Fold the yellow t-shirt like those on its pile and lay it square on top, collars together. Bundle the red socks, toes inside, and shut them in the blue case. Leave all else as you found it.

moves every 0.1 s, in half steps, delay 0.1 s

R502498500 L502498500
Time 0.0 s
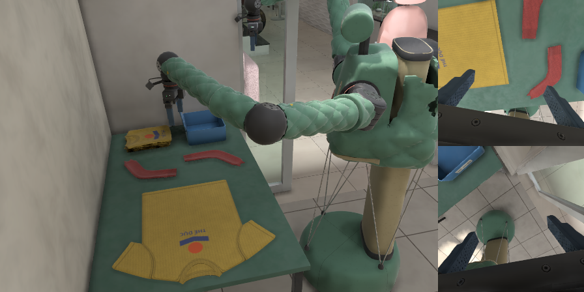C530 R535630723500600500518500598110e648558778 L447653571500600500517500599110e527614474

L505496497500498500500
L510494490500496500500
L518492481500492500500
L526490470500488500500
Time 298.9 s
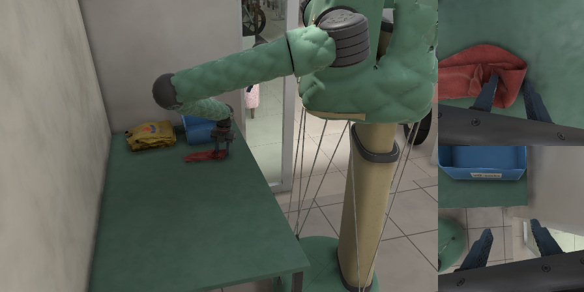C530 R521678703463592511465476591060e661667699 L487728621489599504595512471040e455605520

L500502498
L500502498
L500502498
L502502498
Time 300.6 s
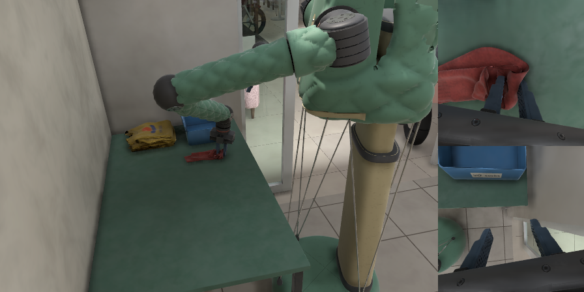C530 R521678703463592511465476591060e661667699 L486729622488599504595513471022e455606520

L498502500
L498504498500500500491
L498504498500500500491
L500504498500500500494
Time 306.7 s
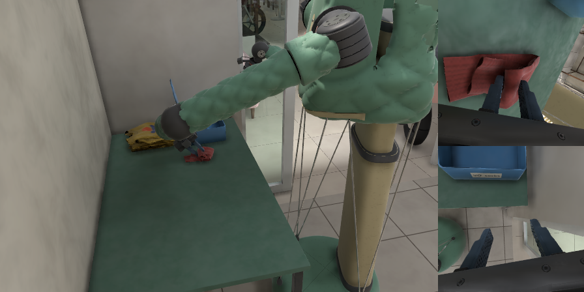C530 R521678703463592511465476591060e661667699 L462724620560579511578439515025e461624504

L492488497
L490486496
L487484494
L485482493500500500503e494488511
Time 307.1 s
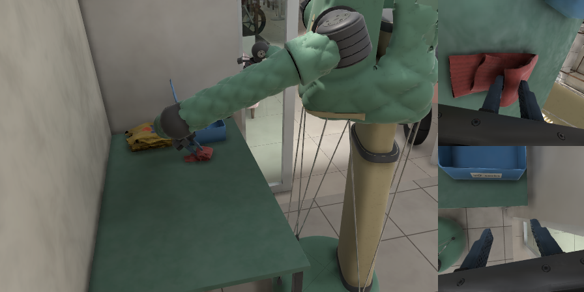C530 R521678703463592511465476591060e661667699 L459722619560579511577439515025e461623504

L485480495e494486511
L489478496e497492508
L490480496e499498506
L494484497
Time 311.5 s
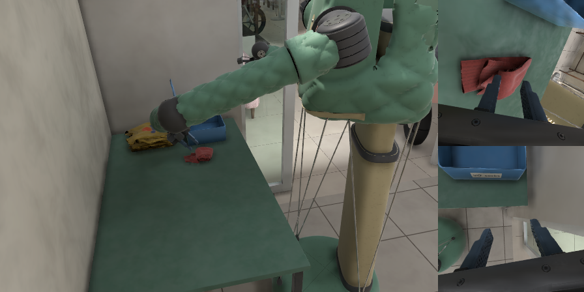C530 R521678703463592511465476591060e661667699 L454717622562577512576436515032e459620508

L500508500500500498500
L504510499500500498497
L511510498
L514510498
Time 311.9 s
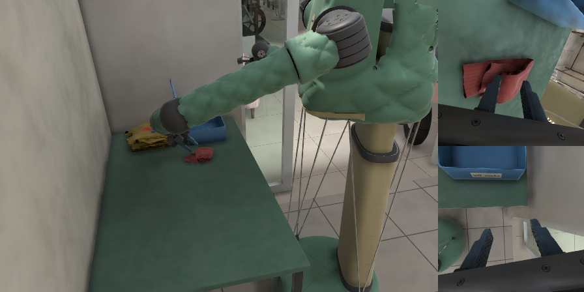C530 R521678703463592510465476591060e661667699 L455719623564576512575435515032e460622509

L516512501
L518512501
L518512501
L514510500
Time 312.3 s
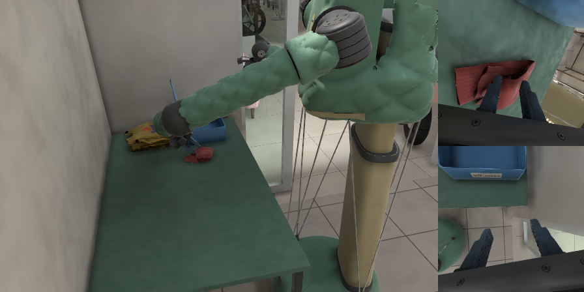C530 R521678703463592511465476591060e661667699 L458723623564576512575435515029e461625509

L512506500
L508502499
hold
hold
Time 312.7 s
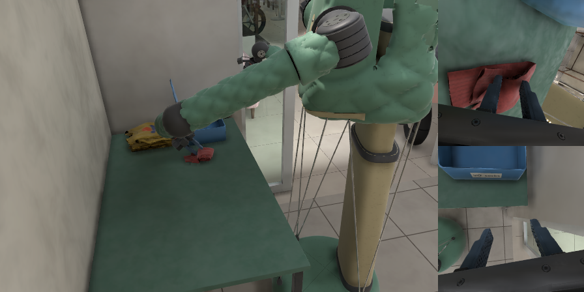C530 R521678703463592511465476591060e661667699 L460724624564576512575435515029e461626510

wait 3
L504498499499500506500
L504498499498500512503
L502498498499498518500e489474504
L504498499498498522500
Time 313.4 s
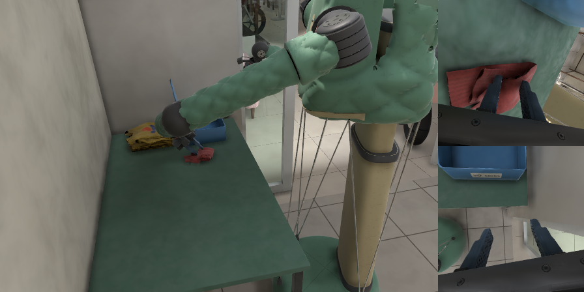C530 R521678703463592511465476591060e661667699 L460724624559580511579440515032e460622509

L504500499496500526497
L504500499496500526490
L504498499497500520490
L503500496498500512504
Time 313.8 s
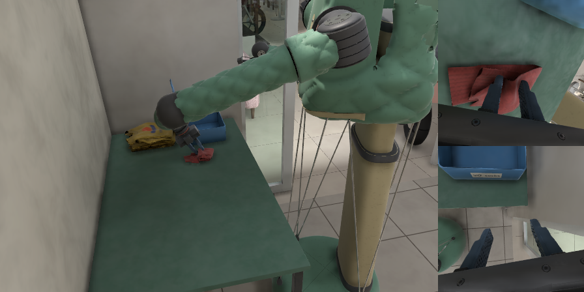C530 R521678703463592511465476591060e661667699 L461725624543590509588456517022e457615509

L500500498499500506500
L501500496500500502495
L498500498
L496500497500500500490
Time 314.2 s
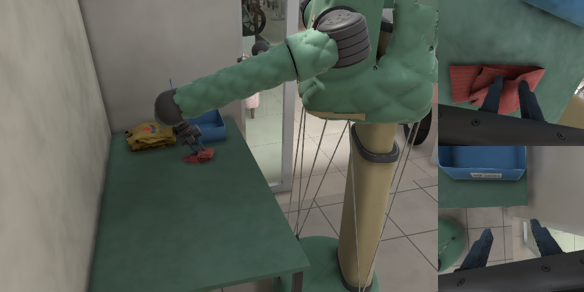C530 R521678703463592511465476591060e661667699 L460725624539592508590460518026e457615509

L496500497
L498500498500500500493
L498500498
L498500498500500500495
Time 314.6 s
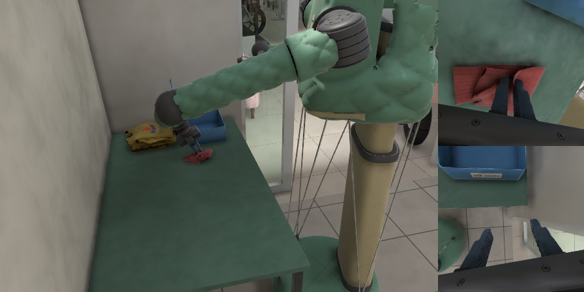C530 R521678703463592511465476591060e661667699 L459726624540591508590460518010e457615510

L499498496500500500495
hold
L500498498
L500498498
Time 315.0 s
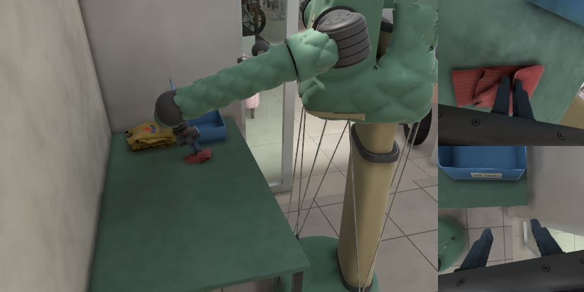C530 R521678703463592511465476591060e661667699 L459726623540591508590460518007e457615510

hold
hold
L502496498
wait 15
L502494498500500502500
L502490498
L502486498500500502500
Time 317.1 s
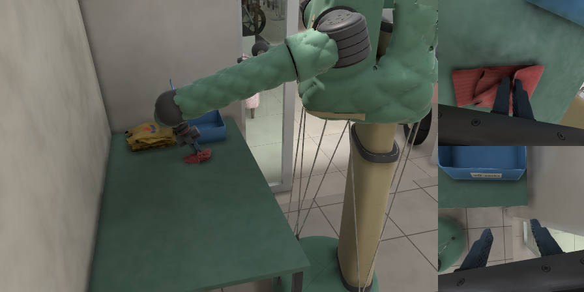C530 R521678703463592511465476591060e661667699 L459726624539592508590460518007e457614510

L504482499499500504500
L504478499499500506500
L504474499499500506500
L504474499499500504500e495480507
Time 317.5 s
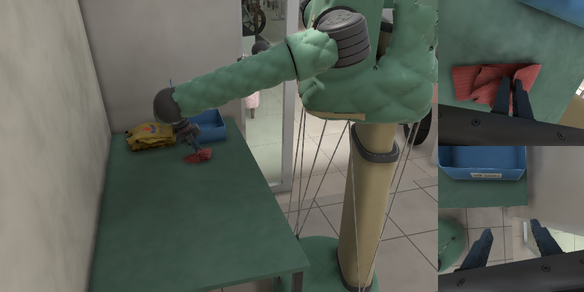C530 R521678703463592511465476591060e661667699 L459722624536593507591464518007e456610509

L506476499499500504500
L506476499499498506500
L508476499499498506500
L508474499499498506500
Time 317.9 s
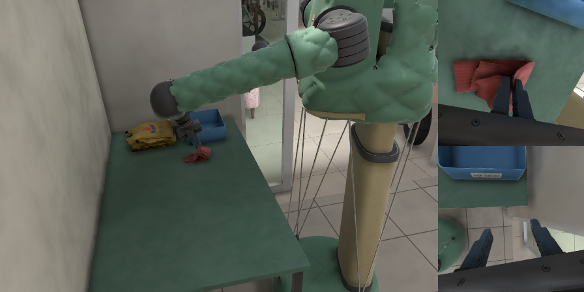C530 R521678703463592511465476591060e661667699 L460717624532595506593467519007e454605509

L508472501499498506500
L508472501499498508500
L510472502499498508500
L510472500499498508500e494474513
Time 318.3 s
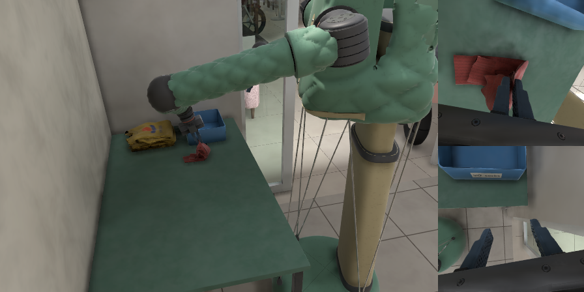C530 R521678703463592511465476591060e661667699 L462712624527596506594473521007e453600509

L508474499499498508500
L508476499499498506500
L508480499499498504500
L506486499499500504500
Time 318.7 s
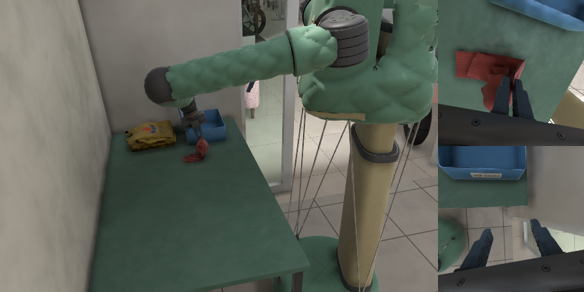C530 R521678703463592510465476591060e661667699 L464707625521598505595478522007e452595509

L504490499
hold
hold
hold
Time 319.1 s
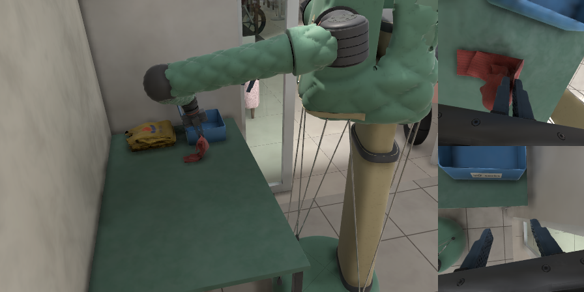C530 R521678703463592511465476591060e661667699 L464706625521598505595479522007e452594510

hold
L500496498500498502500
L502496498
L506498499500500502500
L510502502499500504500
L514504502499500508500
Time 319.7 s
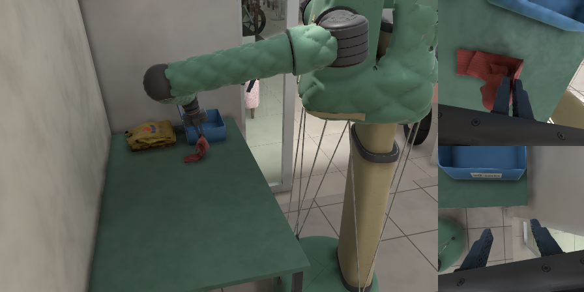C530 R521678703463592511465476591060e661667699 L465706625519598505595481523007e452593511

L518506503498500510500
L522508504496500511500
L524510504496500511500
L521510506498498510500e502500533
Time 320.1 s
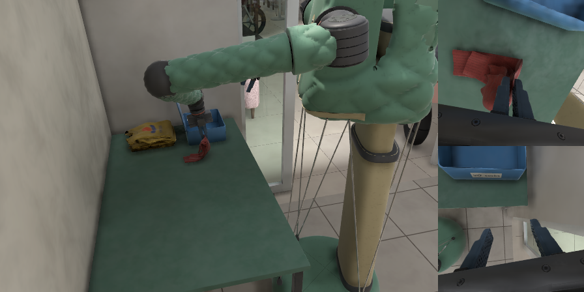C530 R521678703463592510465476591060e661667699 L469709627510599502597490523007e452592515

L518510503499498506500e502498525
L516506503499500504500e502504521
L516506501
L518508501500500502500
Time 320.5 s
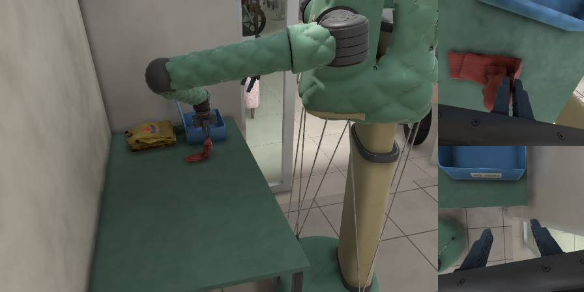C530 R521678703463592511465476591060e661667699 L472711628508600502597492523007e452592519

L516508503
L514506502500500502500
L512506500
L510506500500500502500
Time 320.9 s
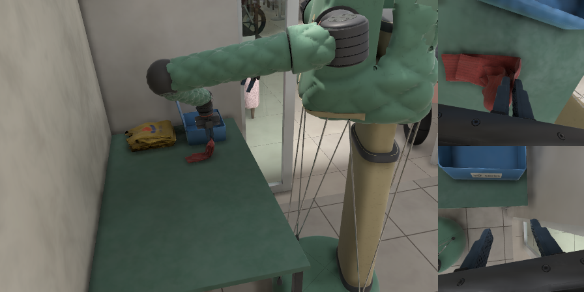C530 R521678703463592510465476591060e661667699 L475713629507600501597493523007e452594521

L506506499
L502508498500500498500
L498508498501500492500
L492508497504500487500
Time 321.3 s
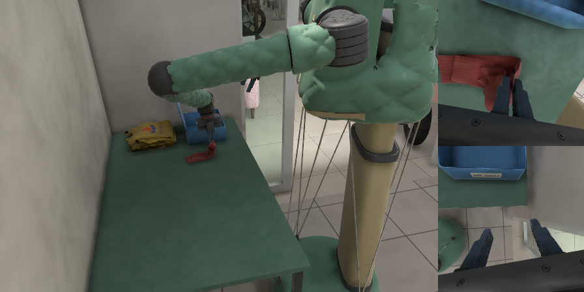C530 R521678703463592510465476591060e661667699 L475715629509600502597490523007e453596520

L491510494505500483500
L491510494505498481500
L489510496506498479500
L490508496506500479500
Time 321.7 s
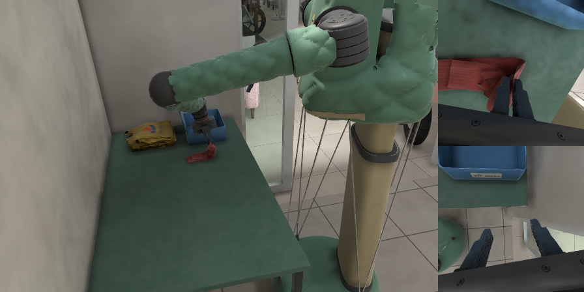C530 R521678703463592511465476591060e661667699 L473718628524597506594475523007e454604514

L490508496506500479500e510538490
L489510496505500481500
L489510496505500481500
L489510494505500481500
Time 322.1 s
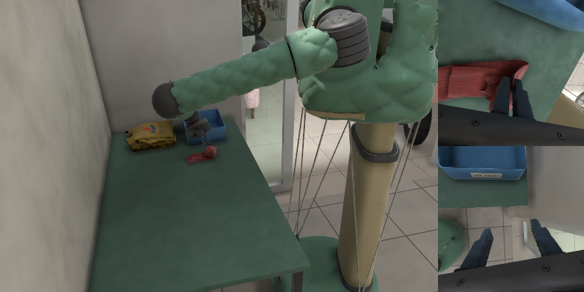C530 R521678703463592510465476591060e661667699 L470721628541591510588458521007e456611511

L487510494505500481500
L487510494505500483500
L491508494505500485500
L493504495502500488500
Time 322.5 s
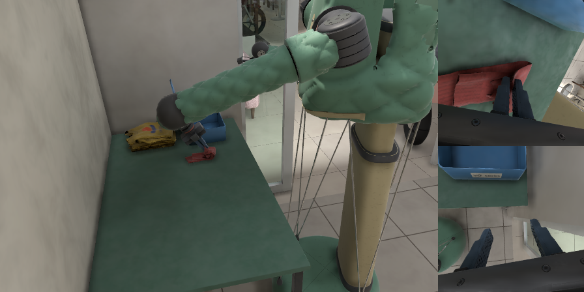C530 R521678703463592511465476591060e661667699 L467724627552585513582447519007e459619508

L496502497501500492500
L498498500501500496500
L500498498
hold
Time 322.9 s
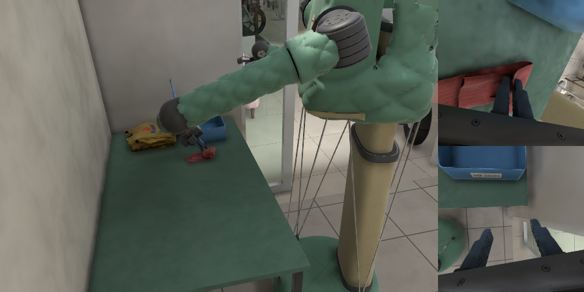C530 R521678703463592510465476591060e661667699 L466724627554583513581445519007e460621509

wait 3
L500498498
L501500496
L499502496
L499502496500500498506
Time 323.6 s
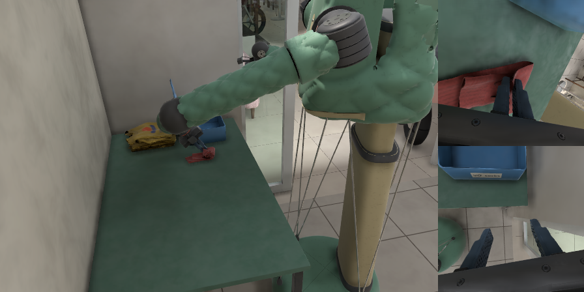C530 R521678703463592511465476591060e661667699 L466725626554583513581445519007e460622509

L500498498
hold
hold
L500496498500500500506
L500494498
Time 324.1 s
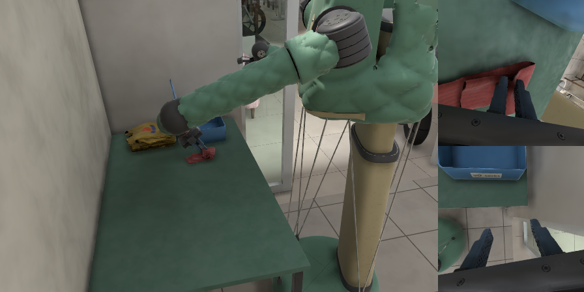C530 R521678703463592511465476591060e661667699 L465725626555583513580444519019e460622509

L498494498500500500505
L497492495
L494490497
L492488497e499496508
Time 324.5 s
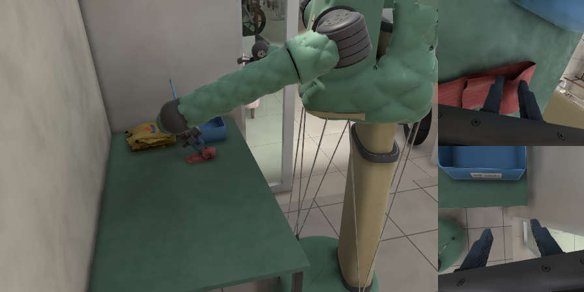C530 R521678703463592511465476591060e661667699 L465724626555583512580444519024e460622508

L492486497e497492508
L489484496e497492506
L487482496502500500503
L489480494
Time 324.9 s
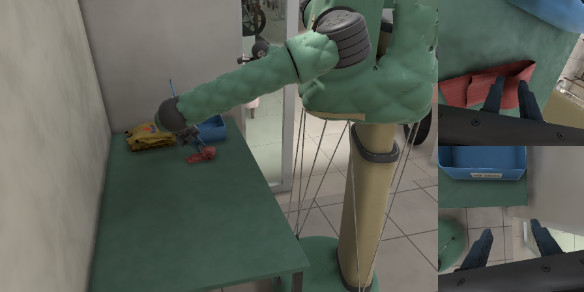C530 R521678703463592510465476591060e661667699 L462721626555583513580444519024e459619508

L491480494500500500504
L492480497
L496482497500500502503
L501486496499500504500
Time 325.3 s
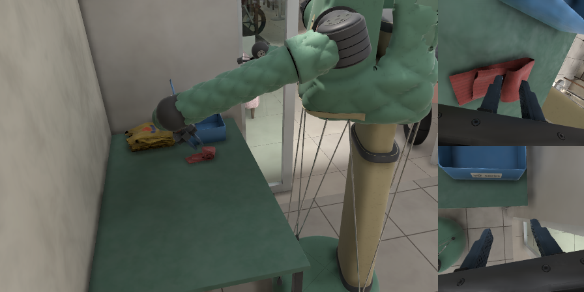C530 R521678703463592511465476591060e661667699 L460718625555583513580444519031e458617507

L505486497499502506503
L511486496498504510500
L515486497499504516500
L519488497499506520500e490464512
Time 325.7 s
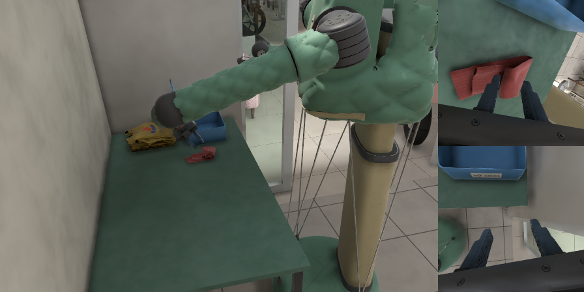C530 R521678703463592511465476591060e661667699 L461715625548587511585451518034e456613506

L521488496496508524505
L521486498495508528500
L523488498495508528503
L525488496497508528500
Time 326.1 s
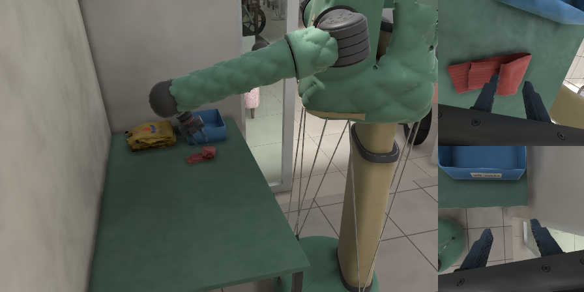C530 R521678703463592511465476591060e661667699 L465713624533594506593467515042e454602509

L523490496497508528503
L521490496496508526500e492458533
L523490496496506524500
L519492497496506522500
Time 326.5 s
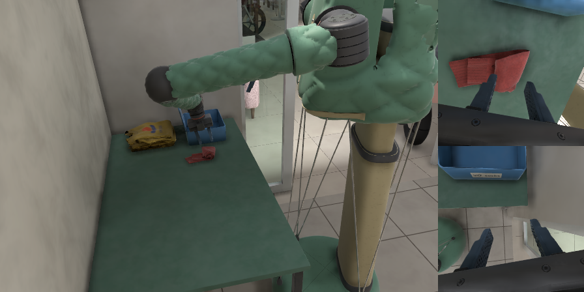C530 R521678703463592511465476591060e661667699 L470712624513599502599487509045e452593515

L515492497497506518505
L513494496498504514500
L507494497499502508500
hold
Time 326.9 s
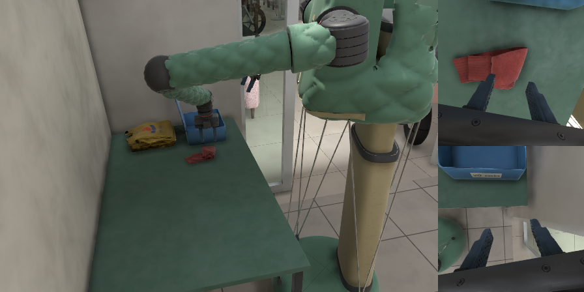C530 R521678703463592510465476591060e661667699 L473711624501600500600499506050e451589518

L503498496
hold
L502498498
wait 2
L504502501501500504497
